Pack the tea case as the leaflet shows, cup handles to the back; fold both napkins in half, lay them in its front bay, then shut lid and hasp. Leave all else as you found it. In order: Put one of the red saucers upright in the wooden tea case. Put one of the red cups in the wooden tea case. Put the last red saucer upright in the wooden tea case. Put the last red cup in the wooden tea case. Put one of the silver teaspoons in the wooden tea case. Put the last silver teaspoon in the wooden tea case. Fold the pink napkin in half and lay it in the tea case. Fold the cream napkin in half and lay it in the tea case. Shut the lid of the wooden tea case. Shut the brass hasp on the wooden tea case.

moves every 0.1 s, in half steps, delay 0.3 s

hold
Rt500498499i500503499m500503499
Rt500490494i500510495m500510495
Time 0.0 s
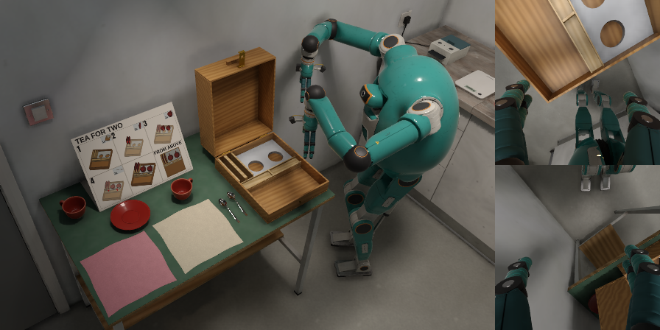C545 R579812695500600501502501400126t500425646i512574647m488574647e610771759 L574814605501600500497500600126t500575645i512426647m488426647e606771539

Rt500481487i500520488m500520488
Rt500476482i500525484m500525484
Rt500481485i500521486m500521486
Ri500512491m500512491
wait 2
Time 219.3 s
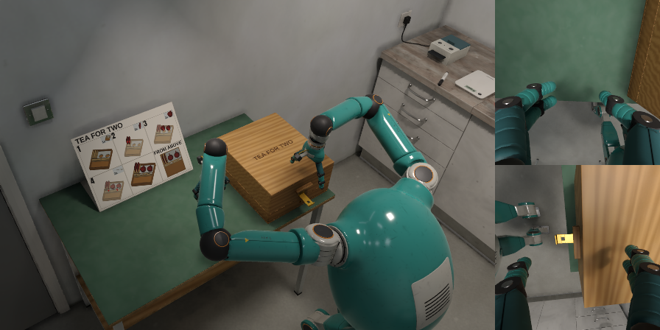C545 R572806557496600507440492580126t500424645i512574647m488574646e628763601 L484805522493599509580500560060t500540646i512462647m488463646e494769445

B456500502
B467500501
B484500500
hold
hold
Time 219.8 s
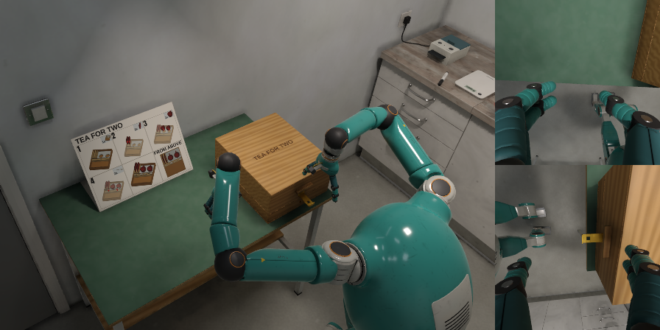C545 R585805538495600507440491579126t500424645i512574647m488574646e640763584 L497804503493599509580500560060t500540646i512462647m488463646e507769426

hold
hold
hold
hold
hold
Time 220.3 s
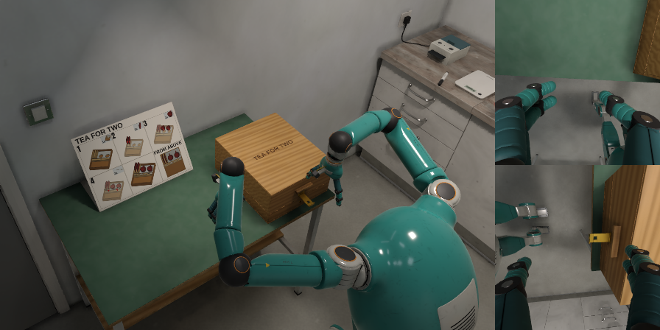C545 R585806538496600507440492579126t500424645i512574647m488574646e641763583 L498805503493599509580500560060t500540646i512462647m488463646e507769426

R502520500
R505542497
R506564499
R508580498
R508586498
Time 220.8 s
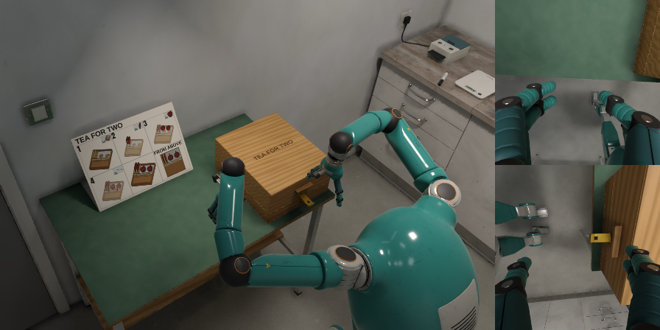C545 R586809537495600507440492579126t500424645i512574647m488574646e641766584 L498805502493599509580500560060t500540646i512462647m488463646e507769426

R506582499498500502500
R497562507
R491540516
R492520512
hold
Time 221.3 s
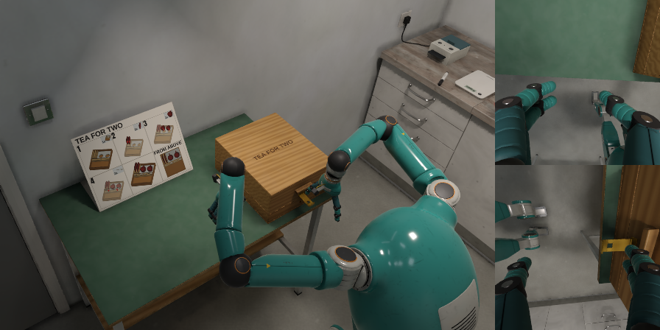C545 R587830537495600507440492579126t500424645i512574647m488574646e641778587 L498805502493599509580500560060t500540646i512462647m488463646e507769426

hold
hold
R500512500
R500524500
R500528500
R498528502
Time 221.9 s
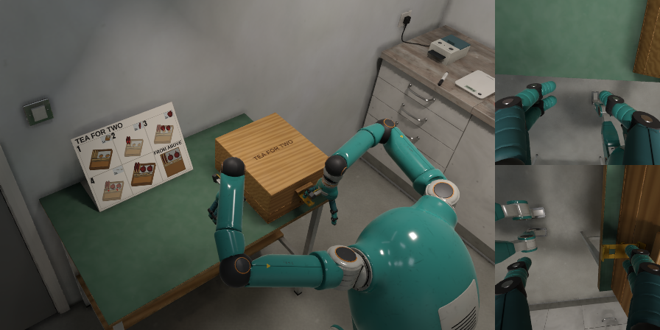C545 R586834539495600507440491580126t500424645i512574647m488574646e641781588 L498805502493599509580500560060t500540646i512462647m488463646e507769426

R497528505
R495528507
R492526512
R490520512
R493512507
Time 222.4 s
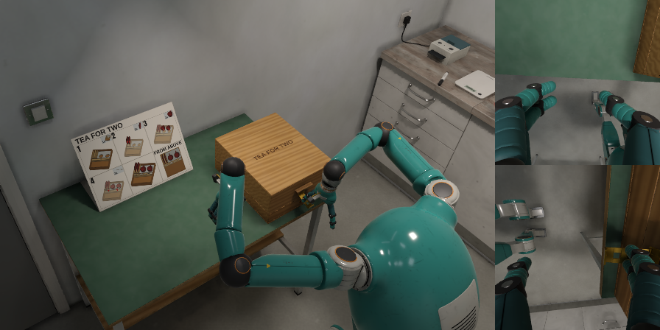C545 R586842540495600506440492580126t500424645i512574647m488574646e641785588 L498805502493599509580500560060t500540646i512462647m488463646e507769426

hold
hold
hold
R498500502
R497502505
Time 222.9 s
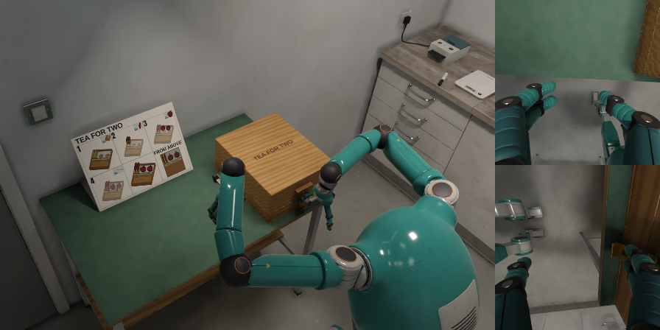C545 R584845542495600506440492580126t500424645i512574647m488574647e642787588 L498805502493599509580500560060t500540646i512462647m488463646e507769426

R495504507
R494504509e500494500
R494504509
R494502509
R494502509
